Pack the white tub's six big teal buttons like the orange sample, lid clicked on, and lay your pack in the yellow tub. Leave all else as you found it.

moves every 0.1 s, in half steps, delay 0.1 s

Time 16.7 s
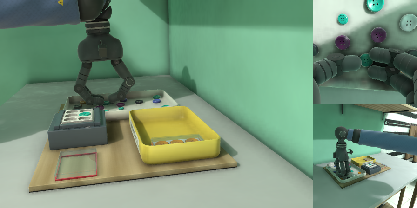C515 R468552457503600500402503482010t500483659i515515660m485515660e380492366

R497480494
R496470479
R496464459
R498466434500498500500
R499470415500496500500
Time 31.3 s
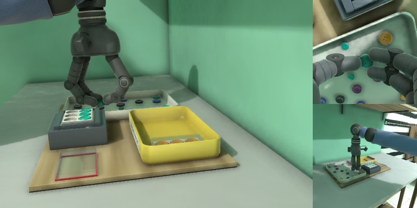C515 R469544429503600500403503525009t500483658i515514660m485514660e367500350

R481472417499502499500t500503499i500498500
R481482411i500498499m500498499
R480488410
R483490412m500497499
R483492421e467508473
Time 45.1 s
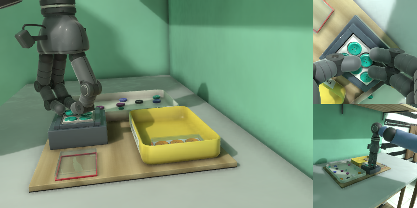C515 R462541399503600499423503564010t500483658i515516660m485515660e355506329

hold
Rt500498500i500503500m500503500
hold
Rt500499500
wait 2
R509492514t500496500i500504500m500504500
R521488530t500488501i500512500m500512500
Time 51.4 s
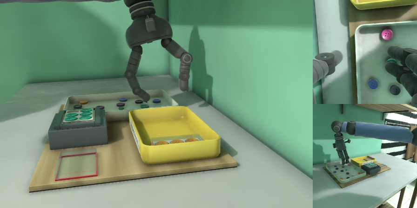C515 R505539443523595479403521491061t500457670i515540670m485542672e410481354

R448500510520534514500t500511488i500489490m500489488
R449522509528548520500i500489496m500490495
R472532503531552520500t500504498i500490498m500490498
R490528499526540514500t500502500i500489500m500488500
R497512497513520504500t500503501i500495500m500495500
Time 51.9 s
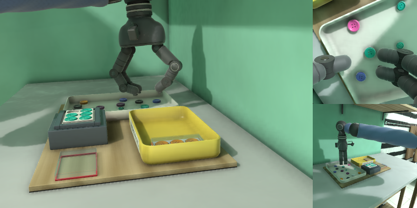C515 R496545444503600498405503531033t500469658i515524660m485525660e394487362

Rt500506501i500495500m500495500
R497498500499500499500t500506500
R499496501t500505500i500498500
Rt500504500
Rt500505500m500499500
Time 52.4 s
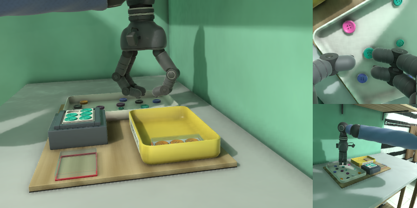C515 R496545444503600499406503534022t500475659i515520660m485520660e394488362

Rt500501499i500499500m500498500
Rt500500499m500499500
Rt500501500i500501500
Ri500501500m500501500
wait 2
R492504500
R487512501
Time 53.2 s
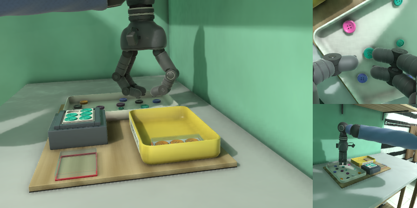C515 R495546444503600499406503533018t500479659i515520660m485520660e393488362

R490520501
R494522500
R497520500
R499512501
R497504500
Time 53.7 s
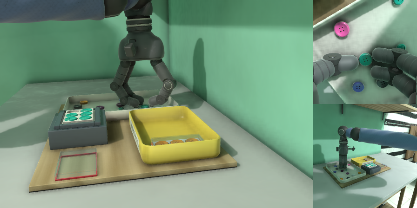C515 R494552445503600499406503533018t500479659i515520660m485520660e393488361

hold
hold
hold
Rt500504500i500496500m500496500
Rt500505500i500495500m500495500
Rt500505500i500495500m500495500
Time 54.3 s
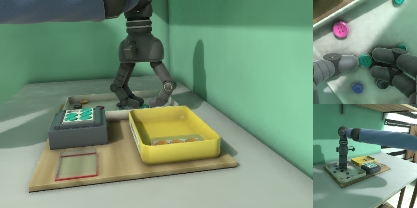C515 R494552444503600499406503533013t500482659i515517660m485517660e393489361

Rt500500499i500499500m500499500
Rt500501499i500498499m500499499
Rt500502498m500498498
Ri500498499m500498499
Ri500498499
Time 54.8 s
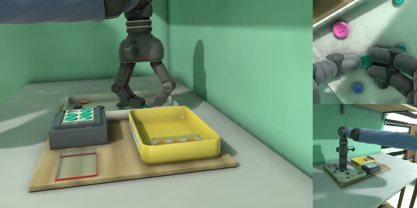C515 R494552444503600499406503533010t500483658i515515660m485515660e393489361

hold
hold
R497490497
R491482492
R480476480
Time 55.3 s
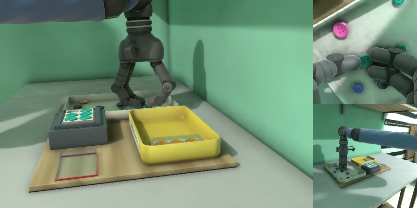C515 R494551444503600499406503533010t500483658i515515660m485515660e392489360

R466474466
R450474448500496500500
R440472435500492500500
R436474428500488500500e435534458
R432478427499484501500
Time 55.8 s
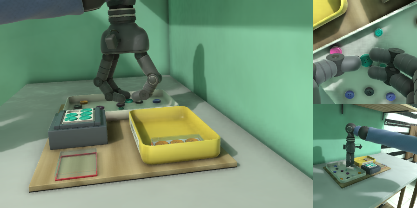C515 R483544431503600500405503530010t500483658i515515660m485515660e376498351

R430480425499484501500
R433482428497484500500
R440484432497484500500
R446486441497482503500
R459492456497486503500
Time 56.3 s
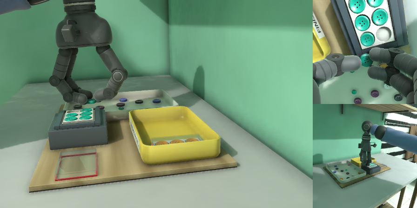C515 R466539411504600501401503515010t500483658i515515660m485515660e356504343

R470498470499490501500
R484500485
hold
R499496499497500500500
hold
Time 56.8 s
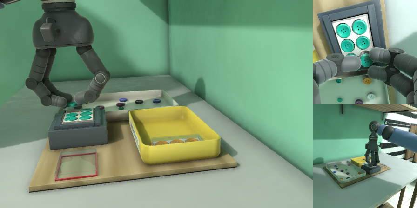C515 R461539405503600500400503508010t500483658i515515660m485515660e352505341

hold
R497504503
R497510503
R497510503
R499506501
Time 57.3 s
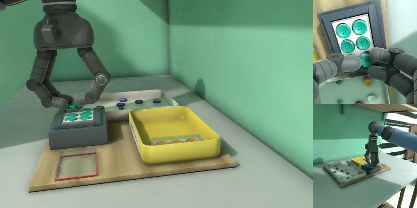C515 R461541406503600499400503509010t500483658i515515660m485515660e352505340

R497502500
hold
hold
hold
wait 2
R500496500
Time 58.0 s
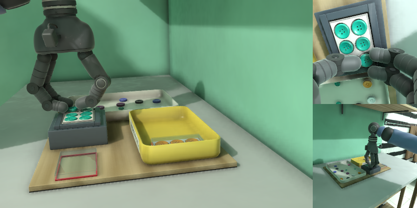C515 R461542406503600499400503508010t500483658i515515660m485515660e352505340

hold
hold
hold
Ri500499500m500499500
Rt500501500i500499500m500499500
R497498500t500498500i500502500m500502500
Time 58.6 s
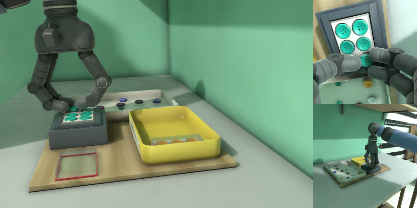C515 R461542406503600499400503508010t500483658i515516660m485516660e352505340

Rt500496500i500503500m500503500
hold
Ri500503500m500503500
hold
hold
hold
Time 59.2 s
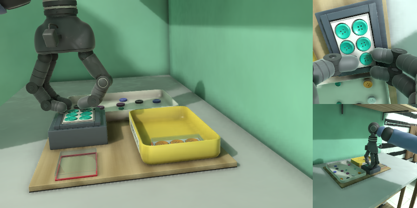C515 R461542406503600499400503508017t500479658i515519660m485519660e352505340

hold
R497484500t500500501
R497470500
R497466500
R497472500
R497482500
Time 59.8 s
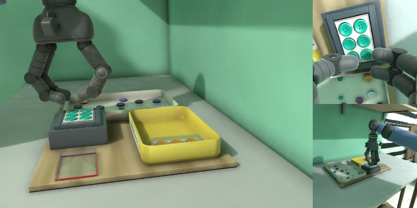C515 R461535406503600500400503508018t500479659i515520660m485520660e352505342

hold
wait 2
Rt500497503i500503503m500503503
R497496500t500483513i500517513m500517513
Rt500459520i500543520m500543520
Rt500441516i500558516m500558516
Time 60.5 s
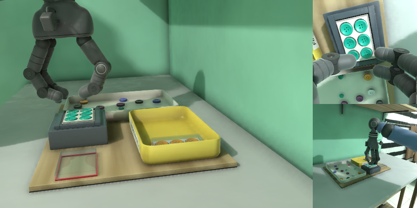C515 R461535406503600499400503508050t500463672i515536673m485536673e352504343

Rt500448505i500553505m500553505
Rt500467498
Rt500485497i500515497m500515497
Rt500494498
Rt500497499
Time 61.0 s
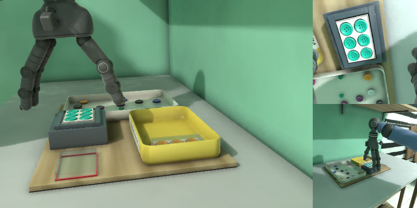C515 R461535406503600499400503508152t500409677i515590678m485590678e352504343

R501498490501498499500t500508500i500491500m500491500
R505502472500494500500t500512500i500488500m500488500
R507504453500490500500i500489500m500489500e494502492
R511506441500488500500t500509499i500490499m500490499e491502489
R514508432500486500500t500507499i500490499m500489499e493502493
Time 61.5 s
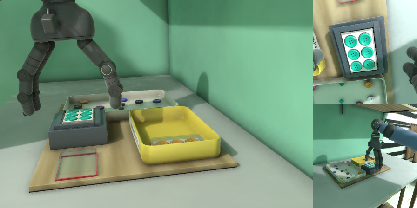C515 R463537396502600500400502502133t500421677i515577679m485577678e350505341

R515508431500486500500t500506500i500490500m500489500e494502497
R514508432499486501500t500506500i500489500m500488500e497500497
R514506432499486501500t500507500i500488500m500487500e500500494
R514506432499486501500t500508500i500489500m500488500
R514508432500486500500t500508500i500488500m500488500
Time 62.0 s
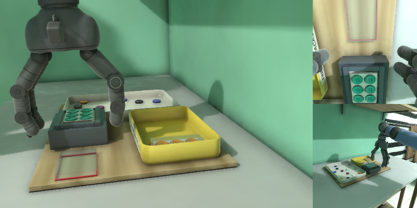C515 R469540375501600501401501486102t500433677i515558678m485557678e348505341

R512506439499488499500t500508500i500488500m500488500
R510504450497490500500t500508500i500488500m500488500
R507502467t500509500i500488500m500488500
R501500487499498499500t500510500i500488500m500488500
R497496497t500510500i500488500m500488500
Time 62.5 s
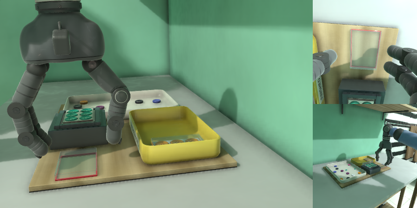C515 R471541366501600501402501480075t500445677i515543678m485541678e348505341

Rt500511500i500489500m500495500
R497496500500500500500t500512500i500495500m500495500
Rt500512500i500496500m500496500
Rt500512500
Rt500503499i500495499m500497499
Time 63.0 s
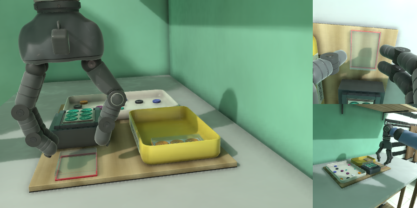C515 R471541366501600501402501480048t500462677i515533678m485532678e348505341

Rt500509498i500491498m500491498
R497504503t500502500i500499500m500499500
R494514506499502501500t500508498i500496499m500496499
R494518506t500500501i500505501m500504501
R497516503
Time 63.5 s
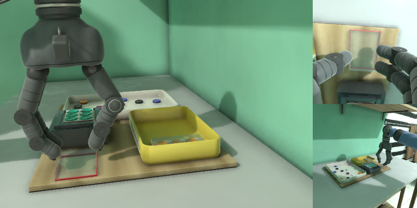C515 R471544367500600500402500481036t500469675i515528677m485528677e348505339

R497514500i500504501
R497510500
R497506500
hold
hold
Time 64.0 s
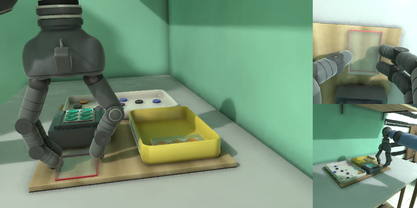C515 R471547367500600500402500481041t500467676i515531678m485531678e348506338

Rt500504500i500496500m500497500
Rt500505500i500495500m500496500
hold
Rt500505500i500495500
Rt500506500i500494500m500495500
hold
Rt500506499i500493499m500500499
Rt500507499i500492499m500501500
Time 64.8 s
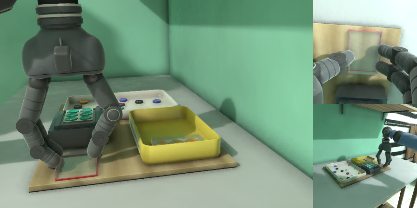C515 R471546367500600500402500481035t500472677i515530679m485530678e348506338

Rm500501500
Rt500501500
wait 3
Rt500504499i500495498m500499500
Rt500507498i500493498m500496499
Rt500510497i500491497m500494499
hold
hold
R496494499i500492498
R496482501
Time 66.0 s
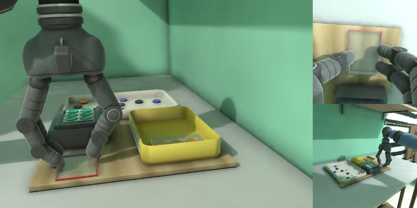C515 R471546367500600500402500481034t500473677i515529678m485529678e348506338

R496460504
R494442514
R490442544
R486452574
R482470589
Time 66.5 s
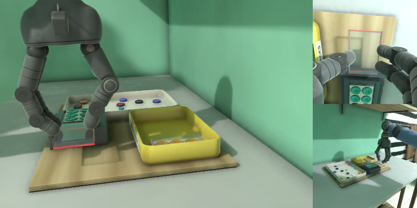C515 R469533379500600500402500481034t500473677i515529678m485529678e349504345

R482486595
R484496588
R485500575
R488504555
R490504538
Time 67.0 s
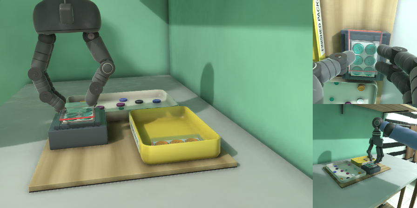C515 R465533399500600499402500481034t500473677i515529678m485529678e352503348

R494502520
R496498507
hold
hold
R497500500501502499500
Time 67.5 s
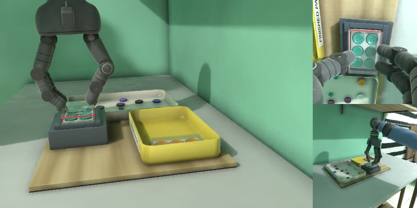C515 R464534400500600500402500481034t500473677i515529678m485529678e352503349

R497504500
R497506497
R499504499
R497504500
R497504500
